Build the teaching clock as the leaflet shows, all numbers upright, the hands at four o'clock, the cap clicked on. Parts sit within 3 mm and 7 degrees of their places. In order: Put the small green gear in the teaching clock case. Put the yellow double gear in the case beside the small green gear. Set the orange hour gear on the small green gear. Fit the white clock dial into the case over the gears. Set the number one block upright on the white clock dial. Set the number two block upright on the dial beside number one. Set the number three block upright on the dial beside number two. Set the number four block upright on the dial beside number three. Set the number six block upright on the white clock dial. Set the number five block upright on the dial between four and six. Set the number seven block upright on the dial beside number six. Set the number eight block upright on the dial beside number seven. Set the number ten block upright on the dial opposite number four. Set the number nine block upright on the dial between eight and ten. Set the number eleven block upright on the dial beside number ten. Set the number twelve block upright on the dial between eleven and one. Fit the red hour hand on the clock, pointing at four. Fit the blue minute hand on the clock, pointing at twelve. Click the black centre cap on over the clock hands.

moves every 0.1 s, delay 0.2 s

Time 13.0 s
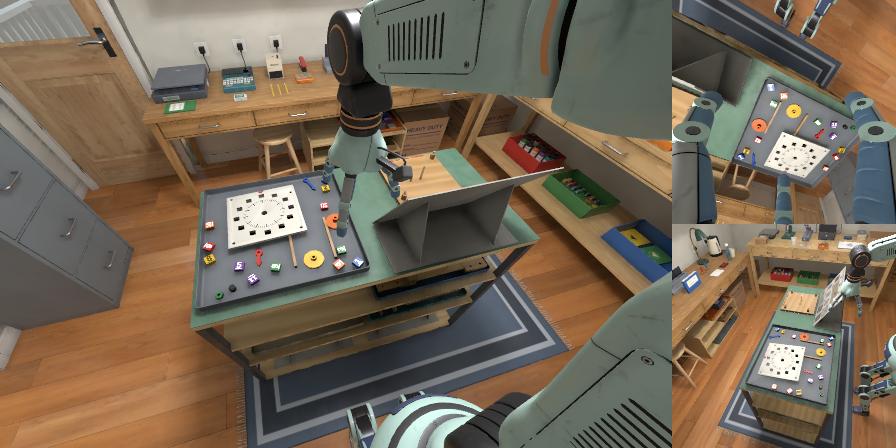C551 R508592339500600500402500479142t500418647i571541647m429541647e545510263 E488551

hold
E509501
E531503
E563505
E596508
E623510
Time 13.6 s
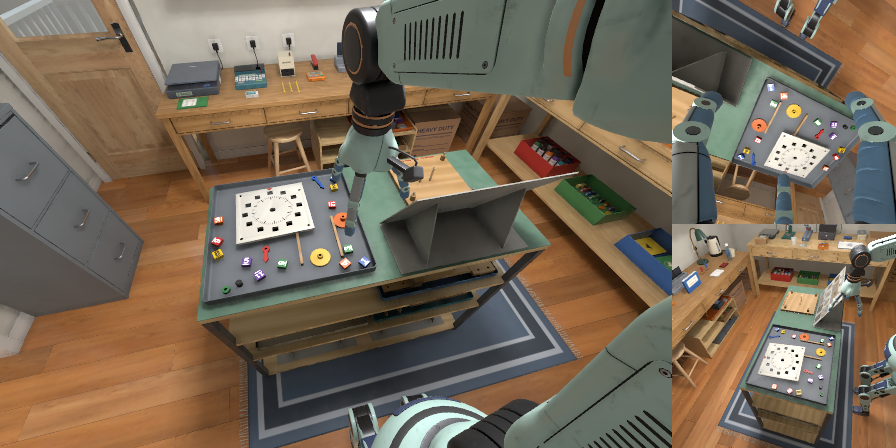C551 R515592339500600500401500486142t500418647i571541647m429541647e547509260 E492551

E638512
E640512
E630511
E607509
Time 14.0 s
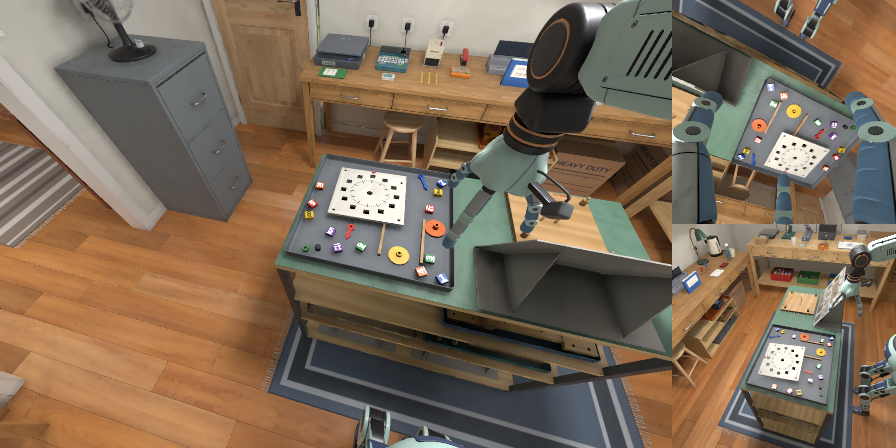C554 R567591317500600500407500537142t500418647i571541647m429541647e555509233 E522554

E575506
hold
hold
hold
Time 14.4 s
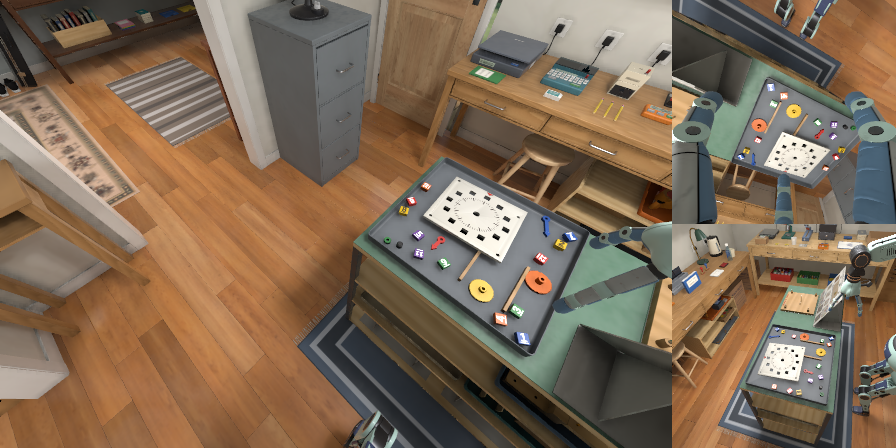C556 R597590280500600500432500574142t500418647i571541647m429541647e550508209 E548556

hold
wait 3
R500498500
R501491501e500492500
R501485501e500484500
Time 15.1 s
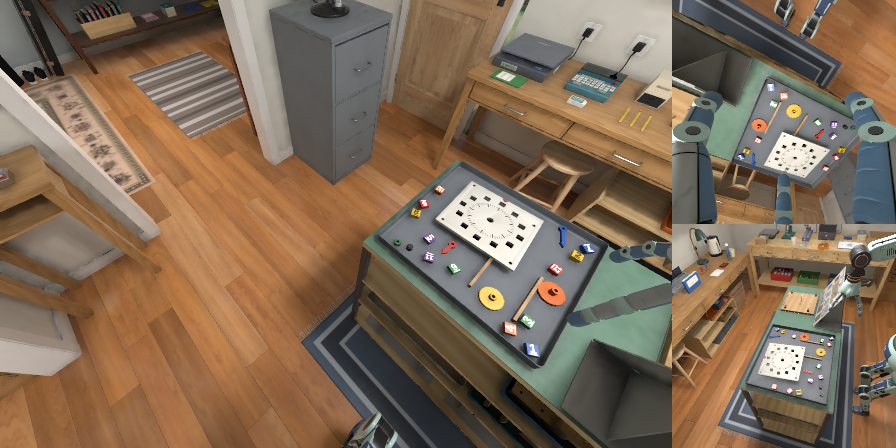C556 R599590277500600500435500576142t500418647i571541647m429541647e549508208 E550556

R501486501e500481500
R500496500e500488501
hold
R498501498
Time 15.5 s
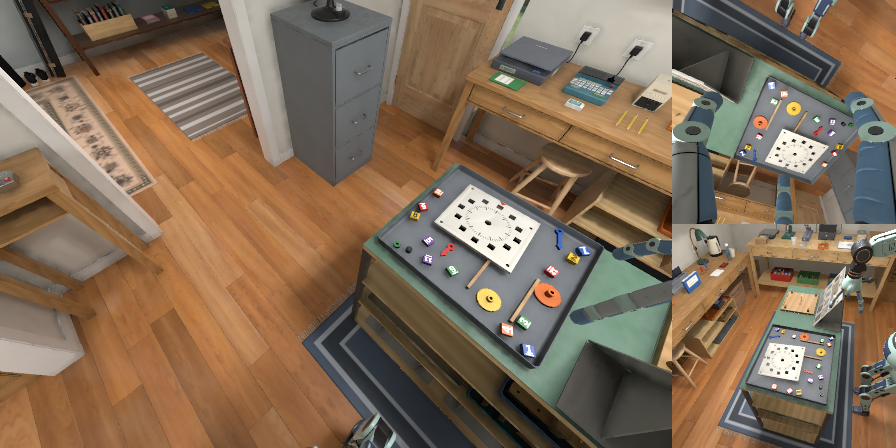C556 R599590277500600500435500576142t500418647i571541647m429541647e549507208 E550556

hold
hold
hold
B500501500
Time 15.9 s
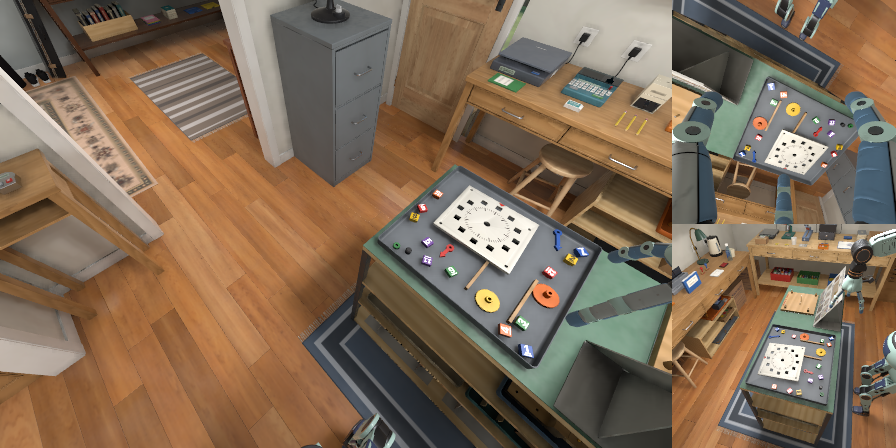C556 R599591277500600500435500576142t500418647i571541647m429541647e550507209 E550556

R500500500 B500503501
B500506502
B500509502
B500512503
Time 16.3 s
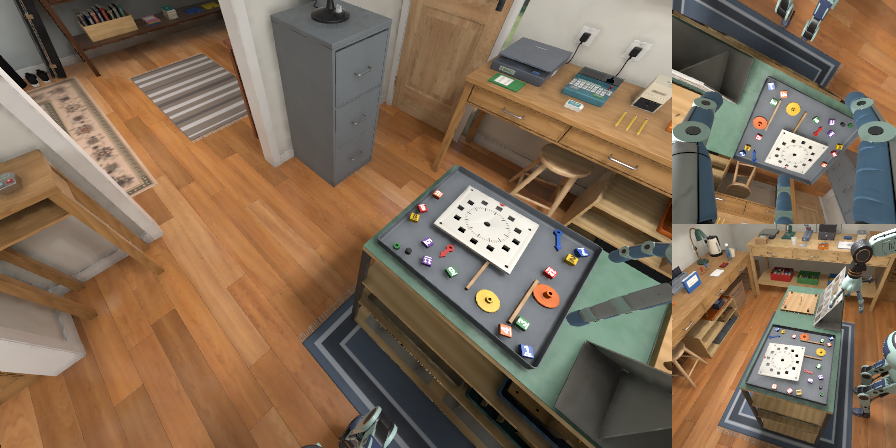C556 R599591277500600500435500576142t500418647i571541647m429541647e549507209 E550556

B500515504
B500517505
B500520505
B501522506
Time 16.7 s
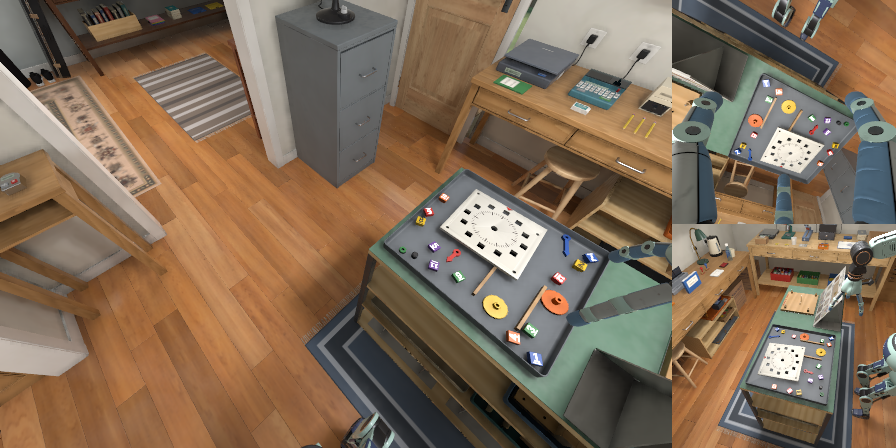C556 R599591277500600500435500576142t500418647i571541647m429541647e549507208 E550556

B501525507
B500527507
B500529507
B500531508
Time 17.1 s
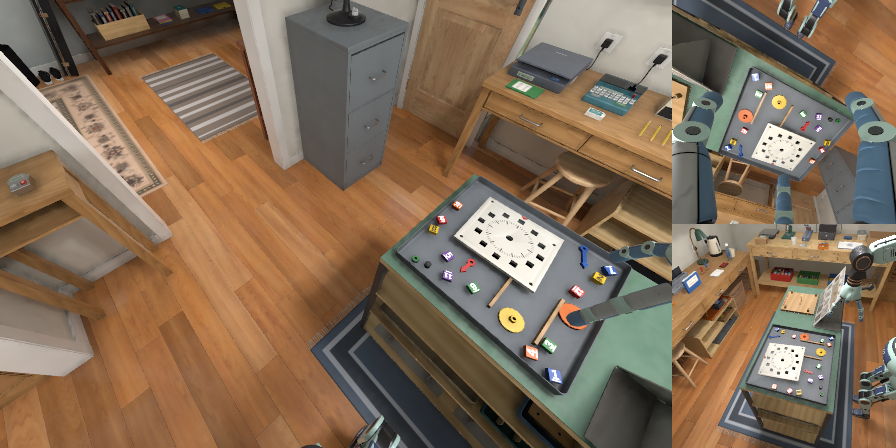C556 R599591277500600500435500576142t500418647i571541647m429541647e549507208 E550556

B500532509
B500534510
B500536510
B500537510
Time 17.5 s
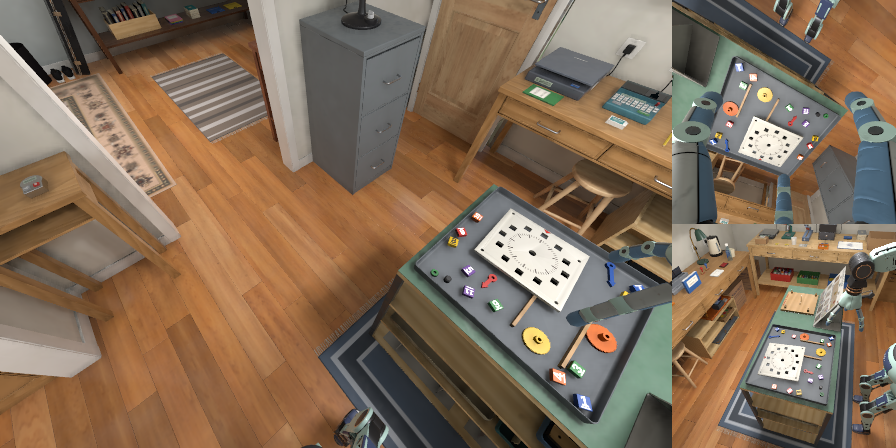C556 R599591277500600500435500576142t500418647i571541647m429541647e549507208 E550556

B500538510
B500539510
B500539510
B500539511
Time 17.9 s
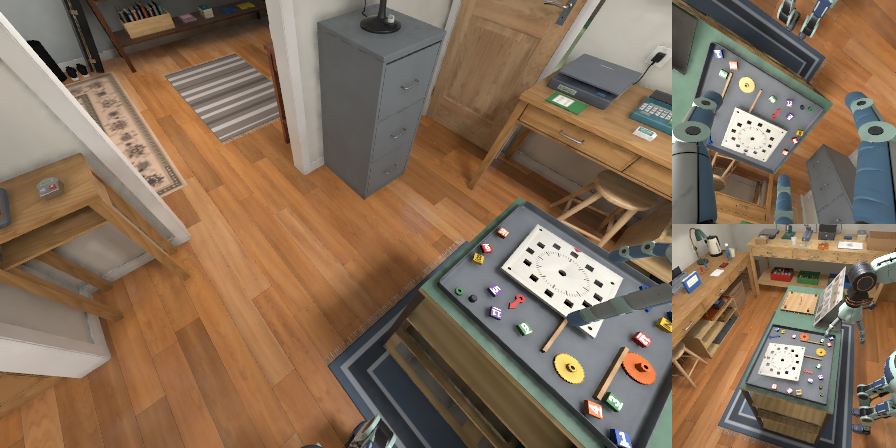C556 R599591277500600500435500576142t500418647i571541647m429541647e549507208 E550556

B500539511
B500539510
B500538510
B500538510
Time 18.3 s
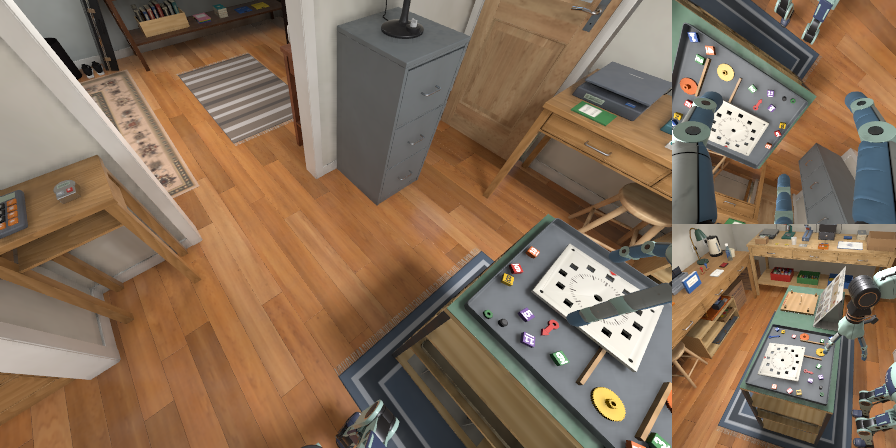C556 R599591277500600500435500576142t500418647i571541647m429541647e549507208 E550556

B500537510
B500536510
B501535509
B501534509
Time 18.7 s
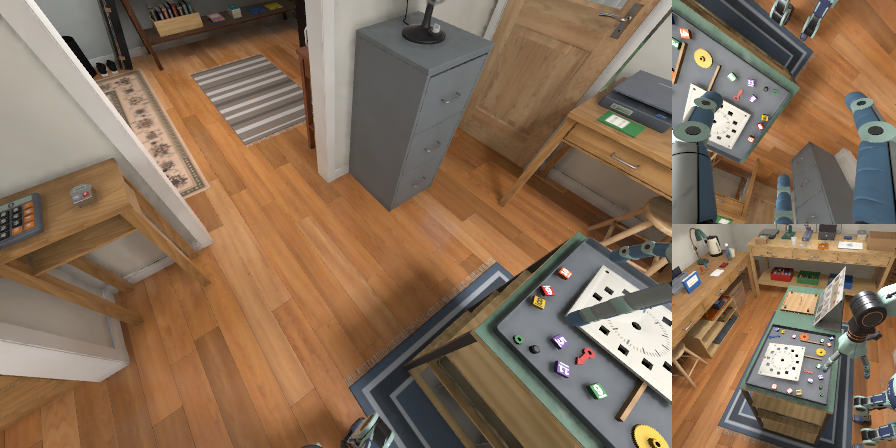C556 R599591277500600500435500576142t500418647i571541647m429541647e549507208 E550556

B500532509
B500530508
B500528507
B500526507
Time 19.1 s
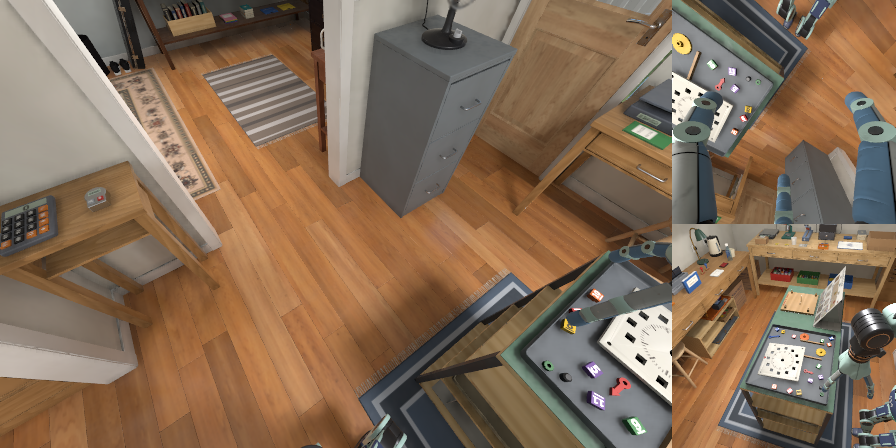C556 R599591277500600500435500576142t500418647i571541647m429541647e549507208 E550556

B500524507
B500521506
B500518505
B500515504
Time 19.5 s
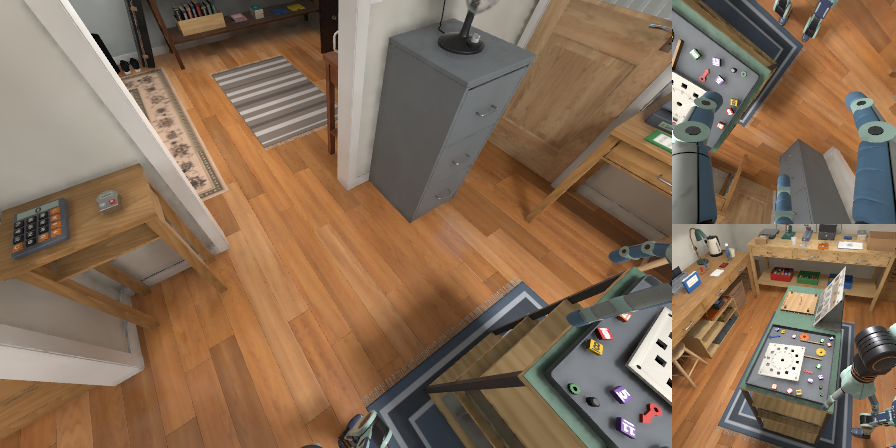C556 R599591277500600500435500576142t500418647i571541647m429541647e549507209 E550556

B500513503
B500511503
B500508502
B500504501
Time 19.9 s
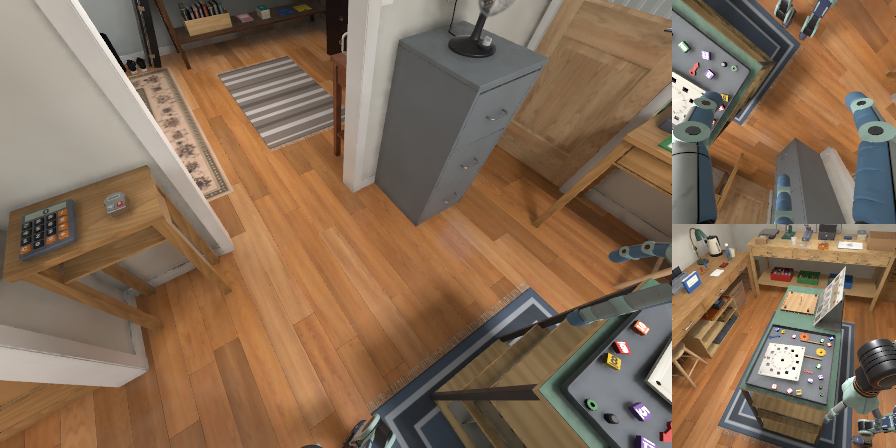C556 R599591277500600500435500576142t500418647i571541647m429541647e549507209 E550556

hold
B501501499
B501503497
B502505495
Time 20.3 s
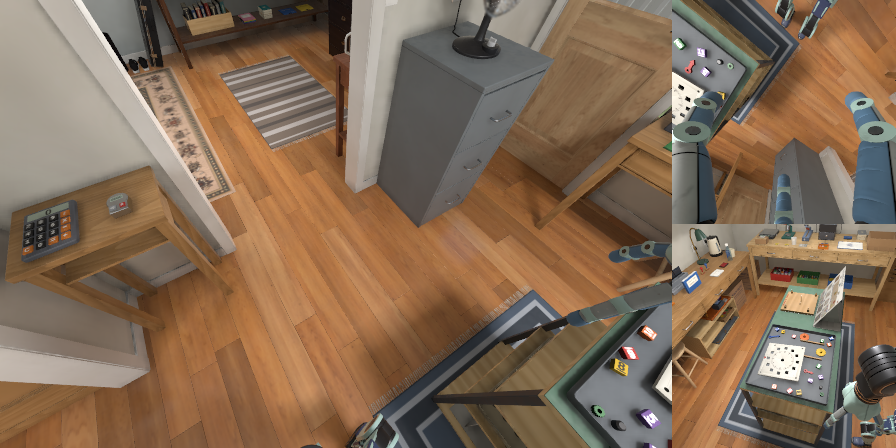C556 R599591277500600500435500576142t500418647i571541647m429541647e549507208 E550556

B503507493
B504509490
B504511488
B505512486
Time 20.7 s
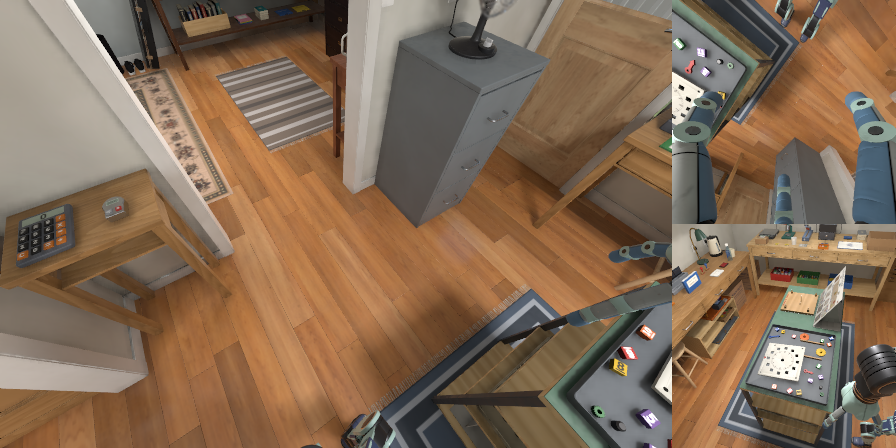C556 R599591277500600500435500576142t500418647i571541647m429541647e549507208 E550556

B505514484
B506516482
B507517481
B508519479
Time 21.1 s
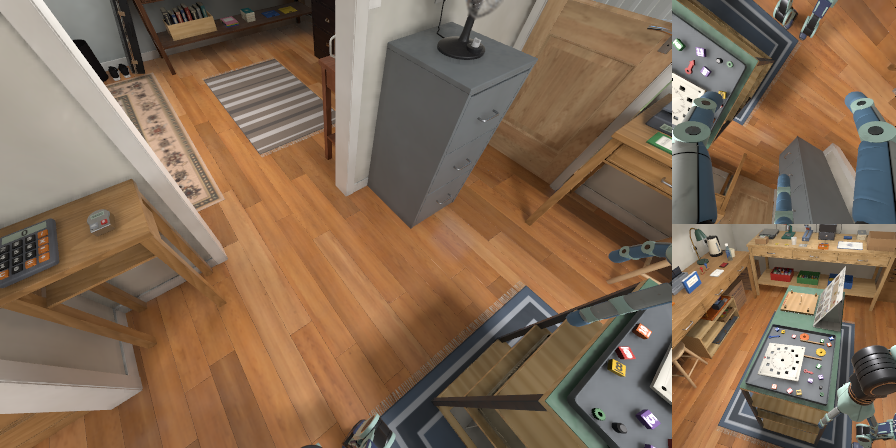C556 R599591277500600500435500576142t500418647i571541647m429541647e549507209 E550556

B509520476
B509522475
B510524473
B511525471
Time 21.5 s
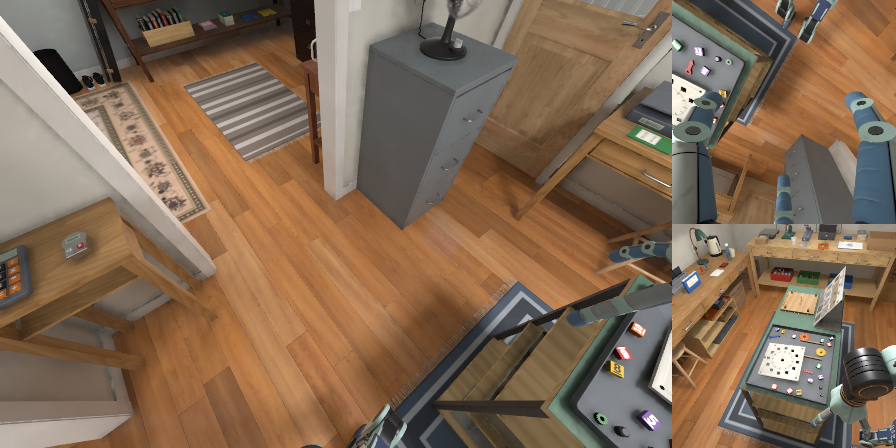C556 R599591277500600500435500576142t500418647i571541647m429541647e549507209 E550556

B511526470
B512528468
B512529467
B513531465
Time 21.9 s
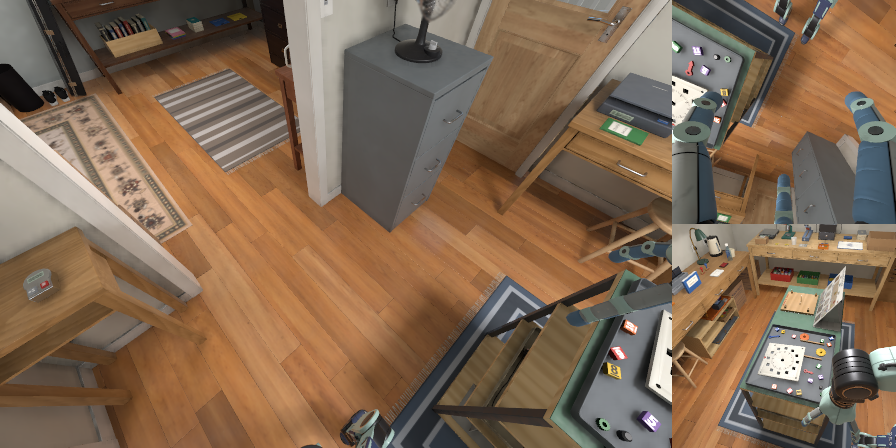C556 R599591277500600500435500576142t500418647i571541647m429541647e549507208 E550556

B514532464
B514533462
B515534460
B515534460
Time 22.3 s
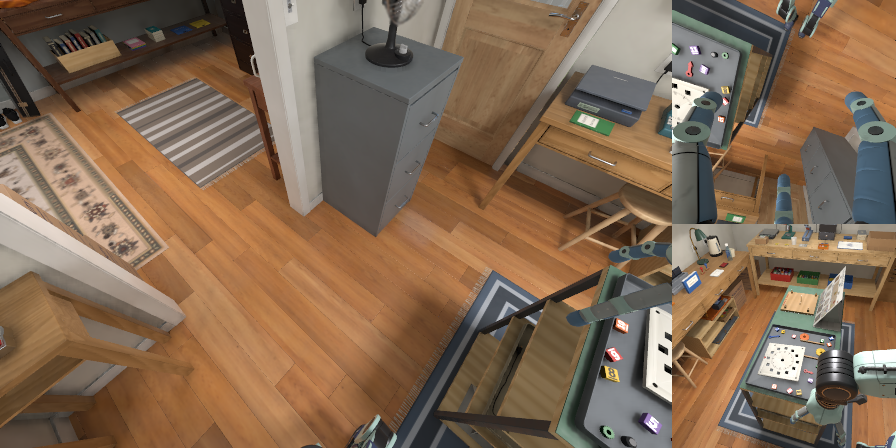C556 R599591277500600500435500576142t500418647i571541647m429541647e550507208 E550556

B515535460
B516536459
B516537458
B516538456
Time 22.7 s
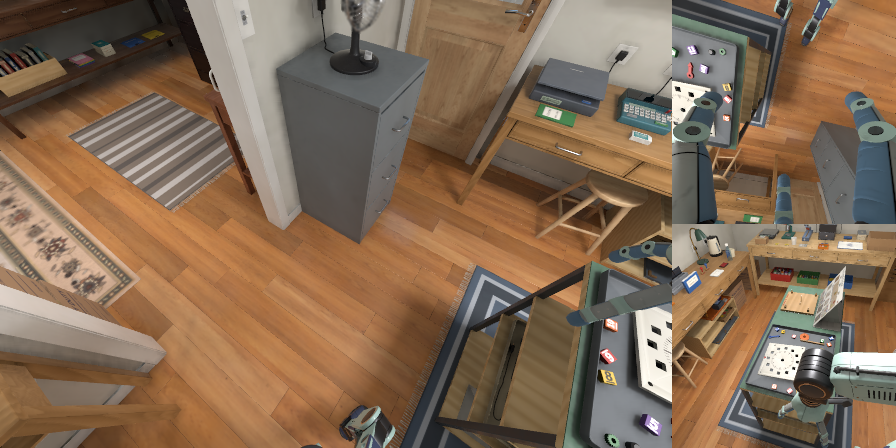C556 R599591277500600500435500576142t500418647i571541647m429541647e549507208 E550556

B516538456
B517539455
B518539456
B518539455
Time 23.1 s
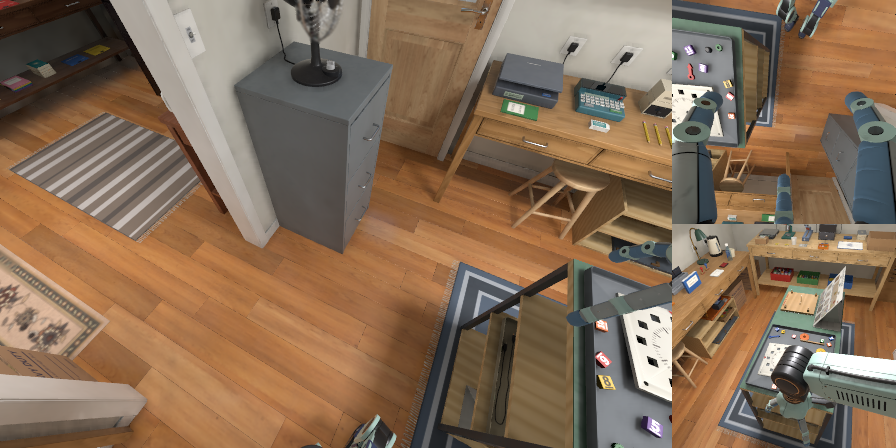C556 R599591277500600500435500576142t500418647i571541647m429541647e549507210 E550556

B517539454
B517539455
B517540455
B517540455
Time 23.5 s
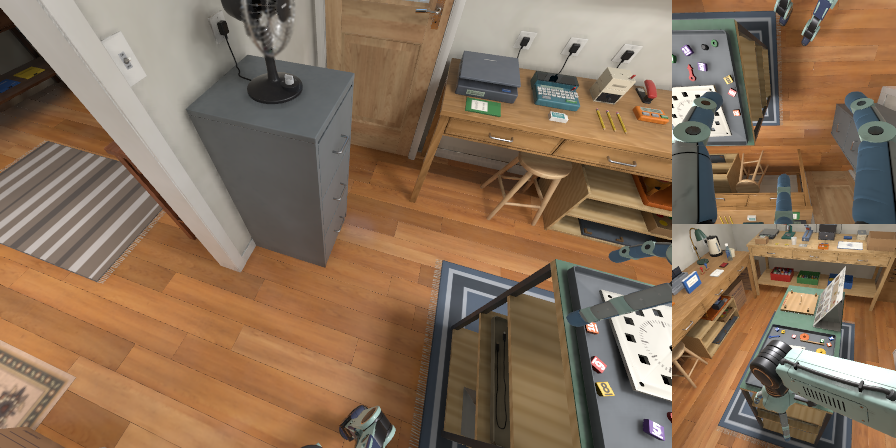C556 R599591277500600500435500576142t500418647i571541647m429541647e549507210 E550556

B517539454
B518539454
B518539455
B517539456
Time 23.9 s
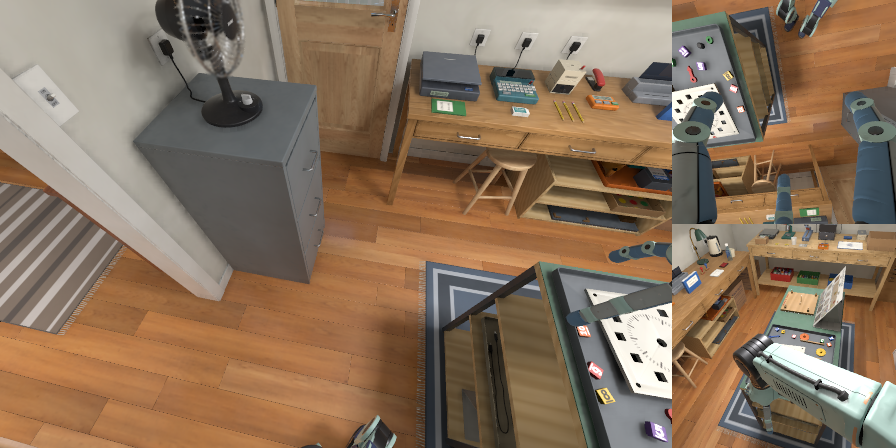C556 R599591277500600500435500576142t500418647i571541647m429541647e550507208 E550556

B516539456
B516538456
B516537457
B517537457
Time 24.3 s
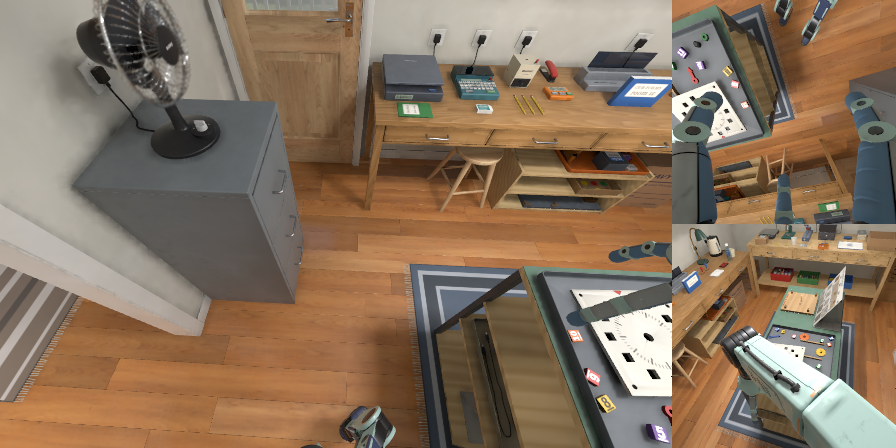C556 R599591277500600500435500576142t500418647i571541647m429541647e549507208 E550556

B516536459
B515535460
B514534461
B514533463
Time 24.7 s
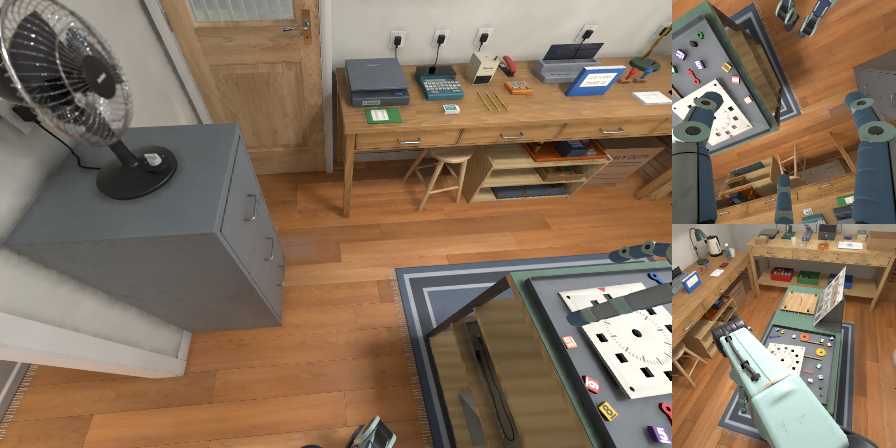C556 R599591277500600500435500576142t500418647i571541647m429541647e549507208 E550556

B514532463
B513530465
B513530466
B512528468
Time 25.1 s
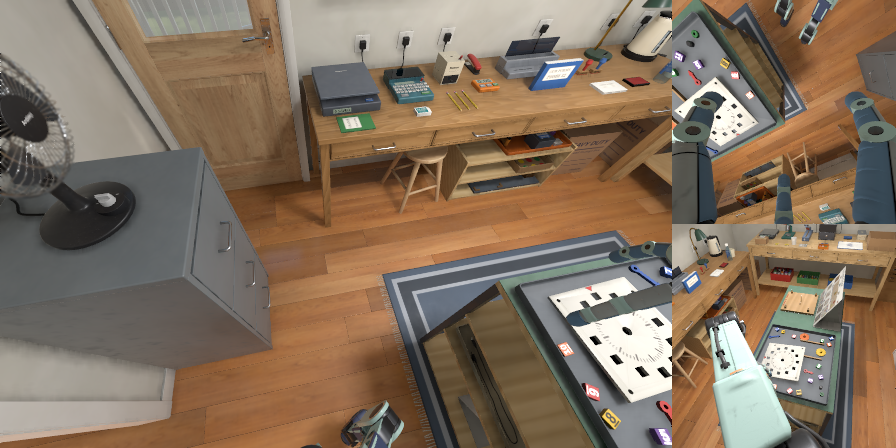C556 R599591277500600500435500576142t500418647i571541647m429541647e550507208 E550556

B511526470
B511526470
B510524472
B509522474
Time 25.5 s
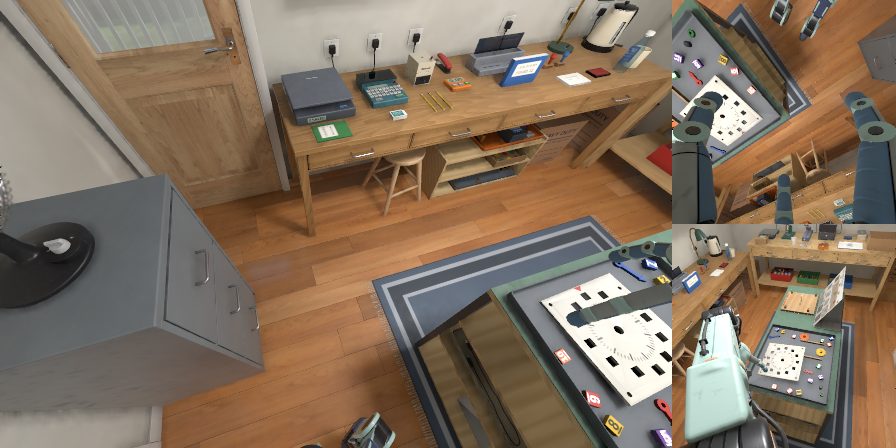C556 R599591277500600500435500576142t500418647i571541647m429541647e549507208 E550556

B509521477
B508520479
B507518480
B506515482
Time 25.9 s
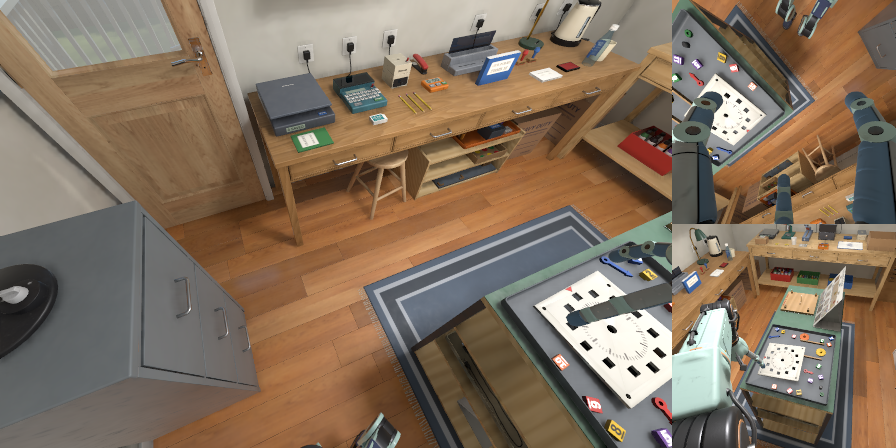C556 R599591277500600500435500576142t500418647i571541647m429541647e549507209 E550556

B506514483
B505513485
B504511488
B504509490
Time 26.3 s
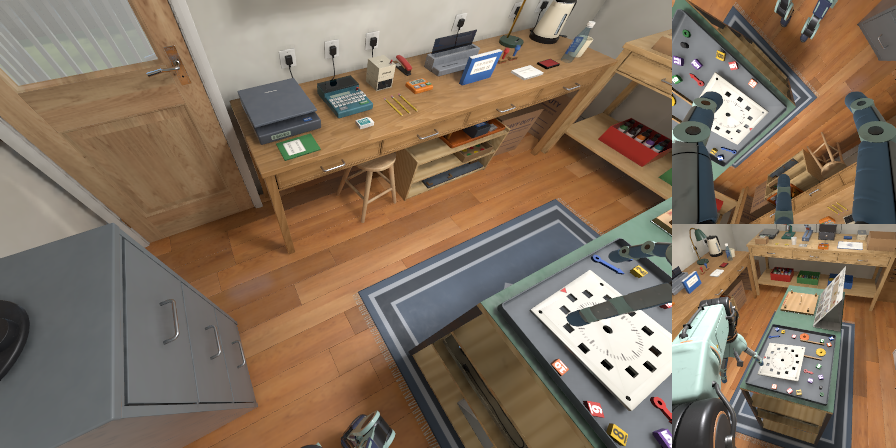C556 R599591277500600500435500576142t500418647i571541647m429541647e549507208 E550556

B503507492
B502505494
B501503496
B501502498
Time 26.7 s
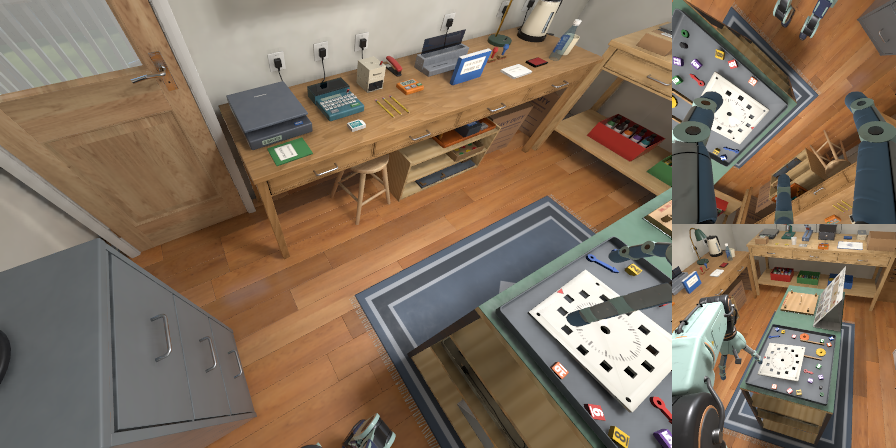C556 R599591277500600500435500576142t500418647i571541647m429541647e549507208 E550556

hold
B500502498
B500504496
B500506494
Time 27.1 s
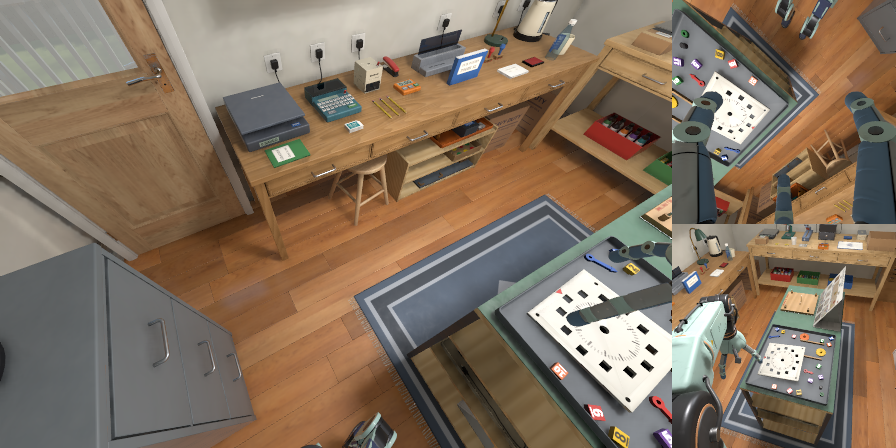C556 R599591277500600500435500576142t500418647i571541647m429541647e549507208 E550556

B500507492
B500508490
B500510488
B500512486
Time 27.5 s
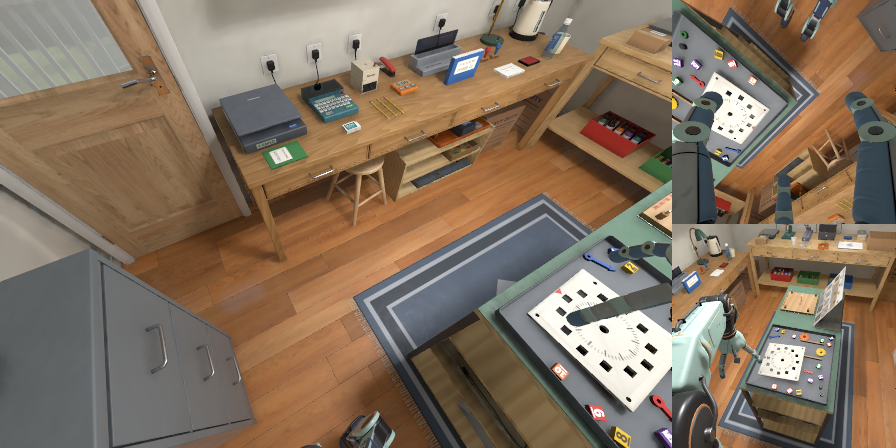C556 R599591277500600500435500576142t500418647i571541647m429541647e549507209 E550556

B500514485
B500514484
B500516481
B500518479
